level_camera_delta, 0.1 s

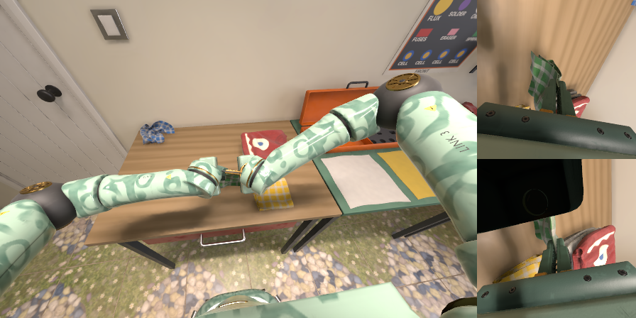R 10 463 348, -18 77 61, -11 -63 77, 4. L -84 459 340, 0 77 64, -11 -64 76, 5. Base. Head -8 48. Camera 1347, 0 74 67, 100 0 0

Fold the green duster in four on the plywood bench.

R502513487505500501496 L501512487505500501495
